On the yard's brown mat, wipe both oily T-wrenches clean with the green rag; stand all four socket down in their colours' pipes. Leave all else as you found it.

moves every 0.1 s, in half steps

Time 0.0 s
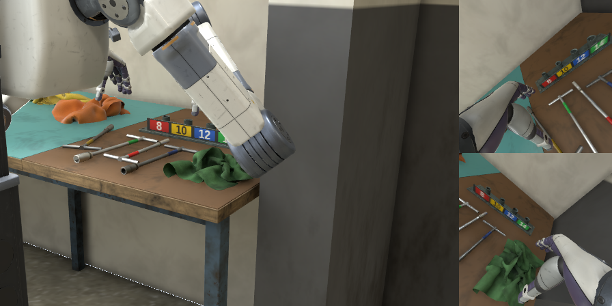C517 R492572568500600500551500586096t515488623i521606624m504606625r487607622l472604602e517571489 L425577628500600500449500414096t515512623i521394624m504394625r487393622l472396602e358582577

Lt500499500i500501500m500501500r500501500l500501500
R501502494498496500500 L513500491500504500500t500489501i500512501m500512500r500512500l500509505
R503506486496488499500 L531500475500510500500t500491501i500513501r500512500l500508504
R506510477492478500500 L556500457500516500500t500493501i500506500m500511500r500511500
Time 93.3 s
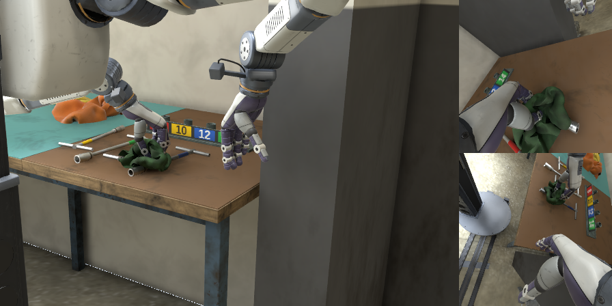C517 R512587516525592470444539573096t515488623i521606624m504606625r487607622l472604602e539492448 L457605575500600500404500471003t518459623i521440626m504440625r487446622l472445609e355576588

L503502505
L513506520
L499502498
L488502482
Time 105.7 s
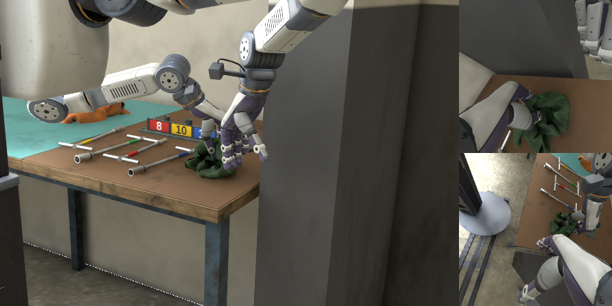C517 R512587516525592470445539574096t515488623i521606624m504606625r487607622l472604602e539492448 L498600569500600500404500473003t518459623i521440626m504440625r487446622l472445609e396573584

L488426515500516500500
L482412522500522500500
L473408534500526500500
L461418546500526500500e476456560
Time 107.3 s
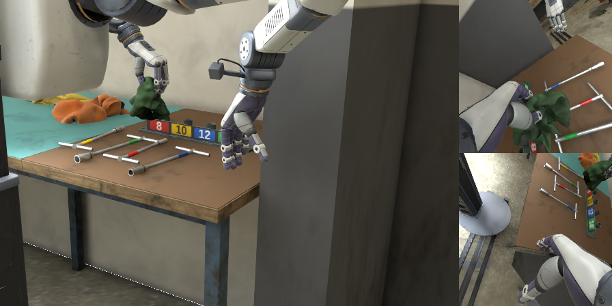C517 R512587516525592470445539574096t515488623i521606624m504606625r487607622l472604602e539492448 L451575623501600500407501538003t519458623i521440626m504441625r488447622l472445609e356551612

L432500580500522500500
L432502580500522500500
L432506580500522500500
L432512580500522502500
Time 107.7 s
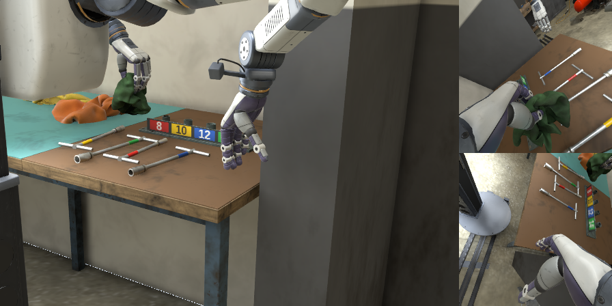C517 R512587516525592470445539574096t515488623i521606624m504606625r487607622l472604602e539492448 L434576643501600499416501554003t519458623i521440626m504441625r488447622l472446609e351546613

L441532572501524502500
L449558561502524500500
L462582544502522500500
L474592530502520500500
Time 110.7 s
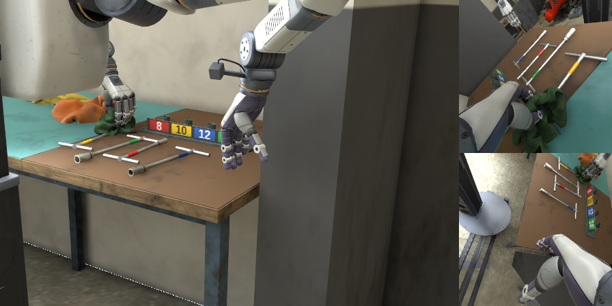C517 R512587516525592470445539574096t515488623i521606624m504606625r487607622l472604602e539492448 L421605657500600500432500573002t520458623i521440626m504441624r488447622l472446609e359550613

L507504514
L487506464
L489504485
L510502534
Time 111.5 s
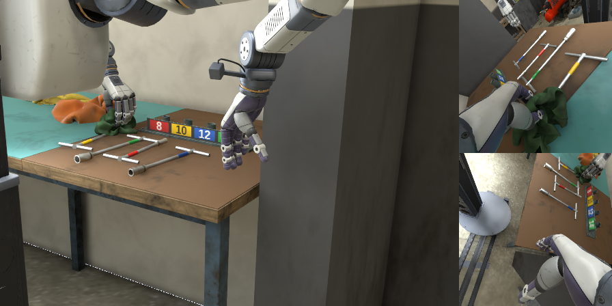C517 R512587516525592470445539574096t515488623i521606624m504606625r487607622l472604602e539492448 L422604657500600500432500573003t520458623i521440626m504441624r488447622l472446609e359550612

L509504521
L490508475
L471508443
L463508433
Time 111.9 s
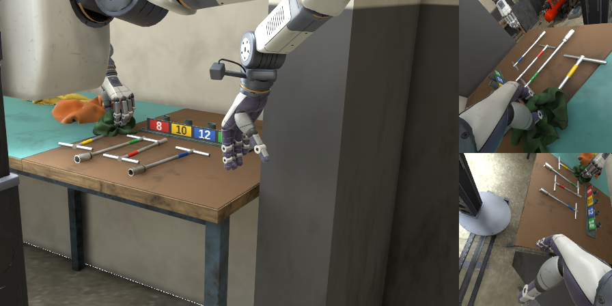C517 R513588516525592470444539574096t515488623i521606624m504606625r487607622l472604602e539492448 L421605653499600500432499573003t520458623i521440626m504441624r488447622l472446609e357552611

L463508433
L470506439
L481502460
hold
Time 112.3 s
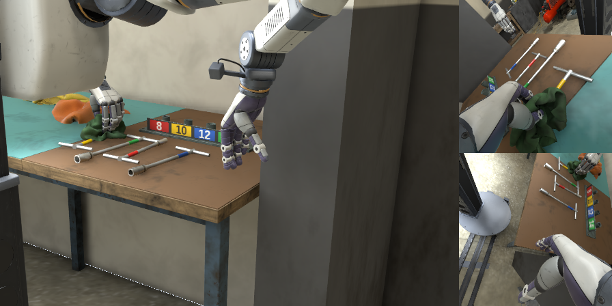C517 R512587516525592470445539574096t515488623i521606624m504606625r487607622l472604602e539492448 L415606641499600501432499573003t520458623i521440626m504441624r488447622l472446609e344556605

hold
hold
L503478495
L505450487500502500500
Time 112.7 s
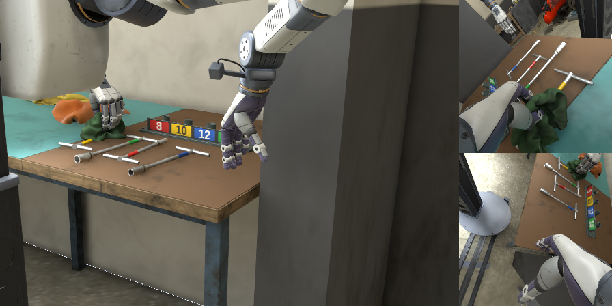C517 R512587516525592470445539573096t515488623i521606624m504606625r487607622l472604602e539492448 L415602640499600500432500573003t520458623i521440626m504441624r488447622l472446609e343556605

L508422484
L510406476500502500500
L517404465498504500500
L523408452
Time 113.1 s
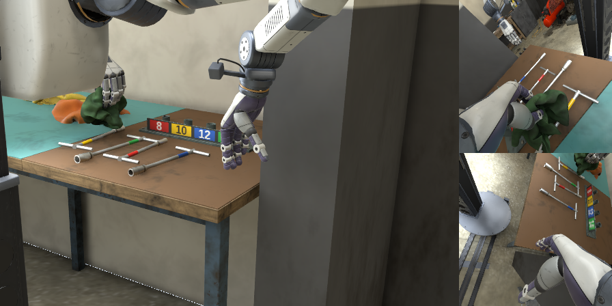C517 R512587516525592470445539574096t515488623i521606624m504606625r487607622l472604602e539492448 L417585635500600500433500574003t520458623i521440626m504441624r488447622l472446609e341551608

L532434432500504500500
L540458415500506500500
L545482404
L547494403498504500500
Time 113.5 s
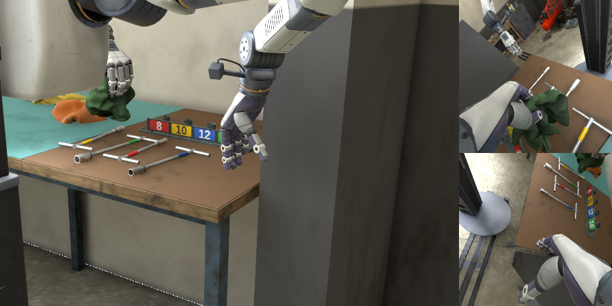C517 R512587516525592470445539574096t515488623i521606624m504606625r487607622l472604602e539492448 L427575615499600501436499576003t520458623i521440626m504441624r488447622l472446609e343552608

L547500405498504500500
L548500401498504500500
L546500400498504500500
L546500402498504500500
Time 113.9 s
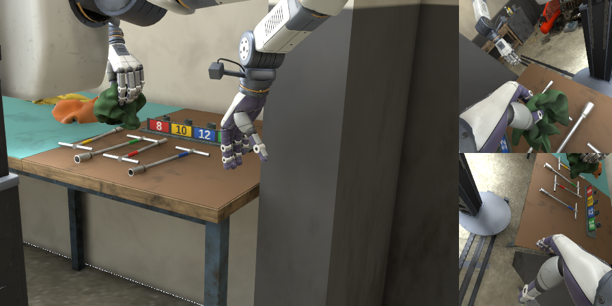C517 R512587516525592470445539573096t515488623i521606624m504606625r487607622l472604602e539492448 L437575594499600500438500578003t520458623i520440626m504441624r488447622l472446609e350558606

L547500403500504498500
L547506403500506498500
L544526408
L539550419498504500500
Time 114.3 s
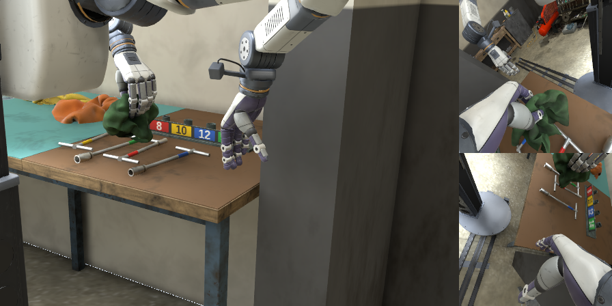C517 R512587516525592470445539573096t515488623i521606624m504606625r487607622l472604602e539492448 L446577576500600500440500580003t520458623i520440626m504441624r488447622l472446609e361563603

L528576439498504500500
L519590459500504500500
L511592472
L509580482500502498500
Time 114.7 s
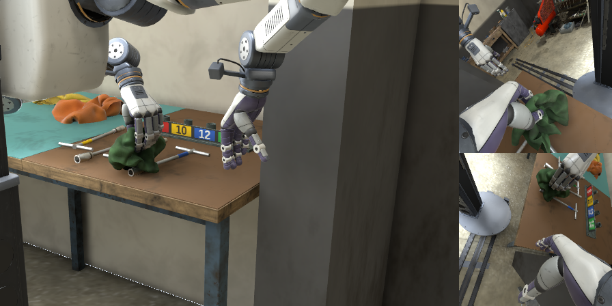C517 R512587516525592470445539574096t515488623i521606624m504606625r487607622l472604602e539492448 L451597565499600500442500582003t520458623i520440626m504441624r488447622l472446609e363571595

L505560489
L501538496
L500520500
hold
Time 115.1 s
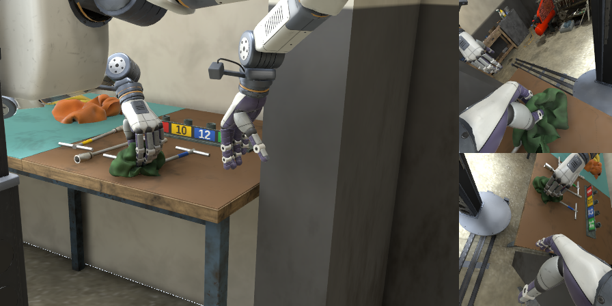C517 R512587516525592470445539574096t515488623i521606624m504606625r487607622l472604602e539492448 L451604564500600500443500582003t520458623i520440626m504441624r488447622l472446609e361573592

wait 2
L498508501
hold
L493508494
L483504479
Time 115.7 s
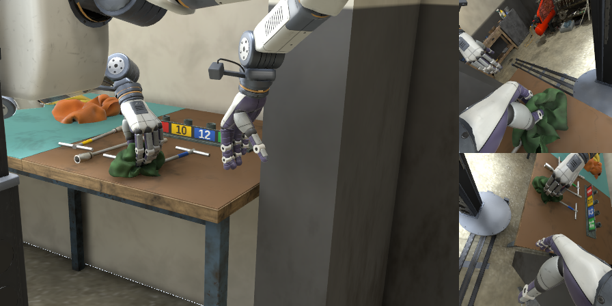C517 R512587516525592470445539574096t515488623i521606624m504606625r487607622l472604602e539492448 L451604564501600500443500582003t520458623i520440626m504441624r488447622l472446609e361573592

L491504494500500502500
L520508536
L520506534
L487500484
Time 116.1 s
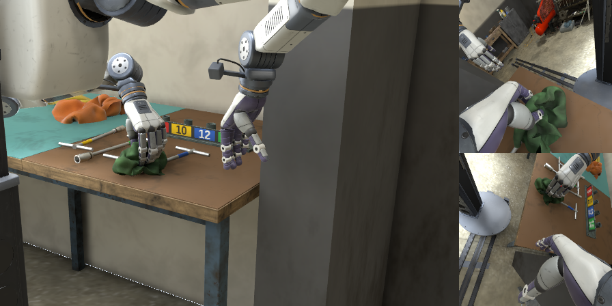C517 R512587516525592470445539574096t515488623i521606624m504606625r487607622l472604602e539492448 L452604566500600500443500582002t520458623i520440626m504441624r488447622l472446609e362573593

L480500474
L510504519
L518504527
L487502484
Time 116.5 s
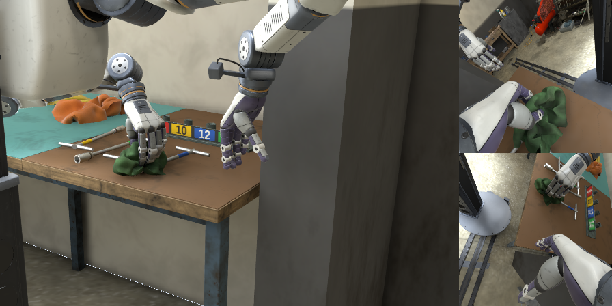C517 R512587516525592470445539574096t515488623i521606624m504606625r487607622l472604602e539492448 L452604566500600500443500582002t520458623i520440626m504442624r488447622l472446609e362573593

L482502475
L510504519
L516504527
L488502482
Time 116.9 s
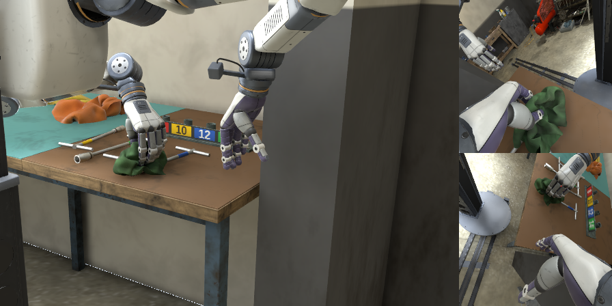C517 R512587516525592470445539574096t515488623i521606624m504606625r487607622l472604602e539492448 L452604566500600500443500582002t520458623i520440626m504442624r488447622l472446609e362572594

L482502475
L510504519
L516504527
L486502482
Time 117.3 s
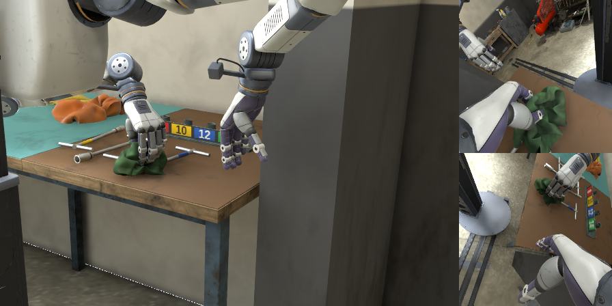C517 R512587516525592470445539574096t515488623i521606624m504606625r487607622l472604602e539492448 L452604566500600500443500582002t520458623i520440626m504442624r488447622l472446609e362572594

L482502475
L510504519
L516504527
L488502482
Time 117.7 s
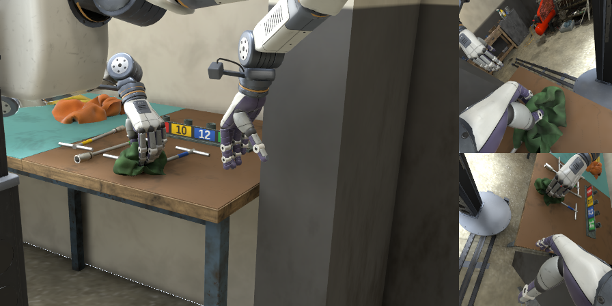C517 R512587516525592470445539574096t515488623i521606624m504606625r487607622l472604602e539492448 L452604566500600500443500582002t520458623i520440626m504442624r488447622l472446609e362572594

L482502473
L508504517
L538508561
L552510581
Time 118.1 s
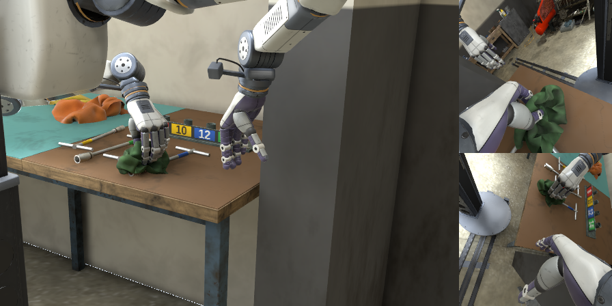C517 R512587516525592470445539574096t515488623i521606624m504606625r487607622l472604602e539492448 L455604571500600500443500582002t520458623i520440626m504441624r488447622l472446609e364572594

L543510567
L521506532
L504500507
hold
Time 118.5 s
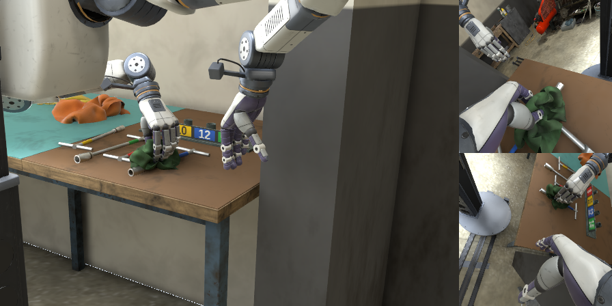C517 R512587516525592470445539574096t515488623i521606624m504606625r487607622l472604602e539492448 L459605577500600500443500582002t520458623i520440626m504442624r488447622l472446609e369570597

hold
L506478501500494500500
L510452501500488500500
L515424498500482500500
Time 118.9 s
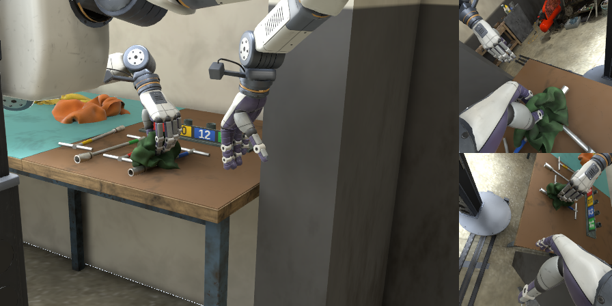C517 R512587516525592470445539573096t515488623i521606624m504606625r487607622l472604602e539492448 L461598577500600500438500578003t520458623i520440626m504442624r488447622l472446609e369569598

L522406495500476500500
L528404495500472500500
L534410496500468500500
L538436497500466500500
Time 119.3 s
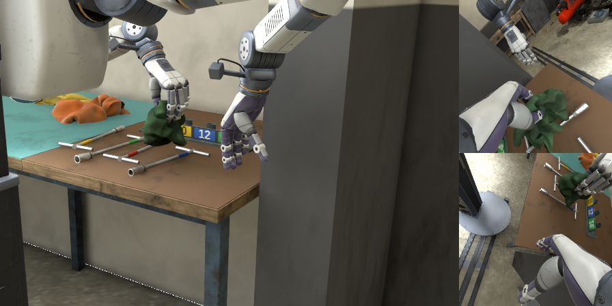C517 R512587516525592470445539573096t515488623i521606624m504606625r487607622l472604602e539492448 L467579576500600500422500563003t519458623i520440626m504441624r488447622l472446609e376565601

L543458494500464500500
L545480495500462500500r500501500
L547494495500462500500m500505498
L547500495500462500500t499482492
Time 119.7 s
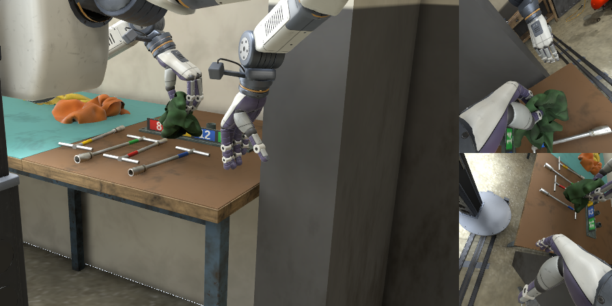C517 R512587516525592470445539573096t515488623i521606624m504606625r487607622l472604602e539492448 L477575575499600499408500539003t519458623i521440626m504441625r487447622l472446609e384564600

L547500493500464500500
L545500493502464499500
L545500493502464499500
L547502495500462500500
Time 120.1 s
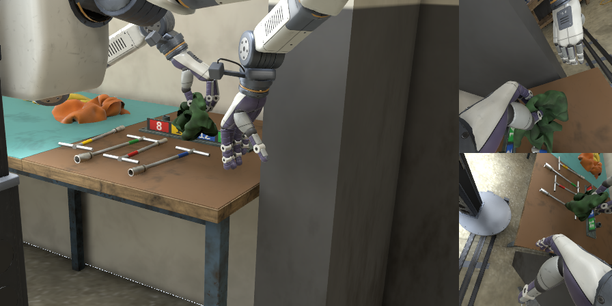C517 R512587516525592470445539573096t515488623i521606624m504606625r487607622l472604602e539492448 L487575574500600500401500512003t518459623i521440626m504441625r487447622l472446609e392565596

L545506495500464500500
L545518495502464499500
L545538495502464499500
L541568494500466500500
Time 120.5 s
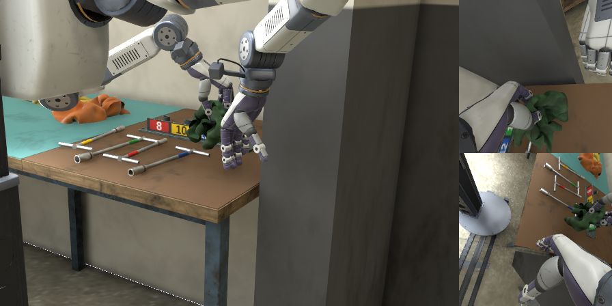C517 R512587516525592470445539573096t515488623i521606624m504606625r487607622l472604602e539492448 L496579573500600500401500488003t517459623i521440626m504441625r487447622l472446609e400566590

L534588494500470500500e506522468
L526590496500476500500e500512485
L519580499500484498500e499502498
L510558501502492499500e496496507
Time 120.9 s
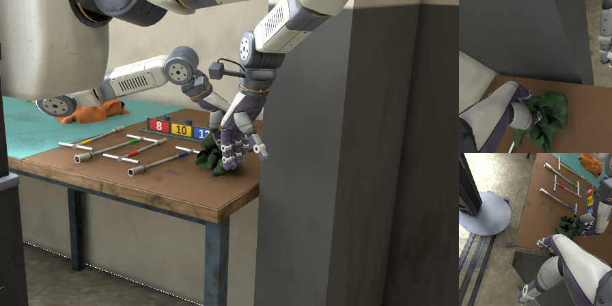C517 R512587516525592470445539573096t515488623i521606624m504606625r487607622l472604602e539492448 L502599572499600500405499469003t517459623i521440626m504441625r487447622l472446609e401569586

L502540500e494498507
L498520500e495500503
hold
hold
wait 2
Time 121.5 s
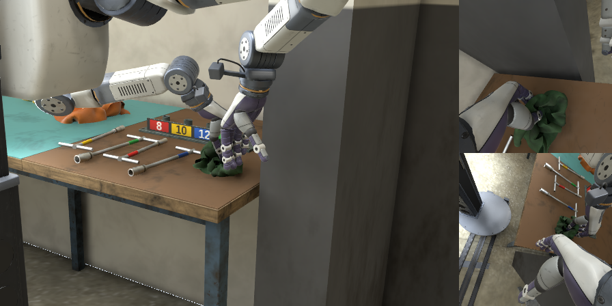C517 R512587516525592470445539574096t515488623i521606624m504606625r487607622l472604602e539492448 L502603572500600501405500469003t517459623i521440626m504441625r487447622l472446609e400569586

hold
L500498500t500492496i500509497m500499499r500494501l499494501
L500496500t498513501i500491500m500486501r500485501l498483502
L500494500t498529501i500480499m500480500r500475500l500472501
L500484500t498532501r500475498l500479500
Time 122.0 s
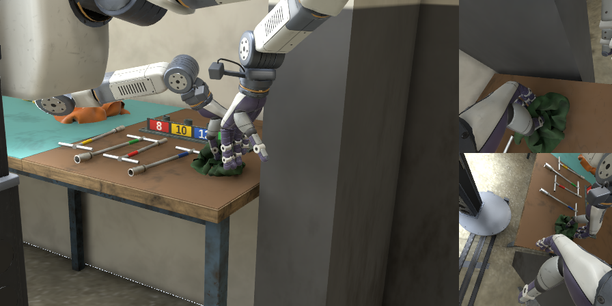C517 R512587516525592470445539574096t515488623i521606624m504606625r487607622l472604602e539492448 L502602572500600501405500469025t516470624i521432626m504428626r487432623l470428612e400569587

L500470500t499522500i500483499m500487500l501487499
L502456500t500508500i500492500l502493498
L501446502r500498500
L500444500l501498499
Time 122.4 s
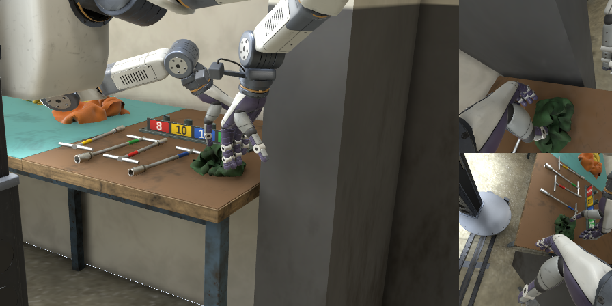C517 R512587516525592470445539574096t515488623i521606624m504606625r487607622l472604602e539492448 L502592573500600501405500469060t515491624i521416626m504416626r487415621l473413609e402566588

L500450500e515472522
L500460500e512468528
L500472502e509474523
L500486500e505486512
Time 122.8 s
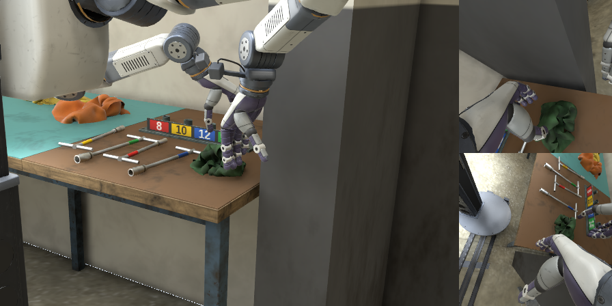C517 R512587516525592470445539574096t515488623i521606624m504606625r487607622l472604602e539492448 L502584573500600501405500469060t515491624i521416626m504416626r487415622l473413609e404561593

hold
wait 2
Lt500502500i500497500m500505498r500501500
Lt500509501i498490501m500519489r500516495l501507501
Lt500516500i496485500m501537469r501537478l504530495
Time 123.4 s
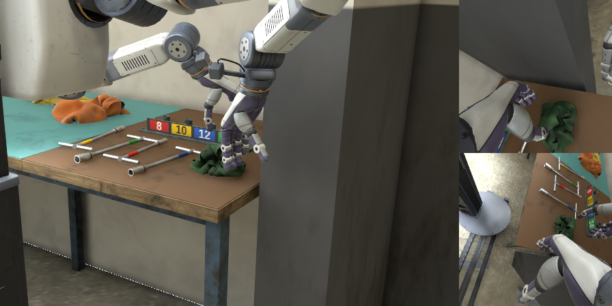C517 R512587516525592470445539574096t515488623i521606624m504606625r487607622l472604602e539492448 L502584573500600501405500469062t515494625i520411626m504424622r487420620l473415610e405560593

Lt500518498i495486498m502533460r502539459l507547473
Li496490497m502518463r503525457l505537454
Li498494498m501505480r502508472l503515461
Lm501501492l500500478
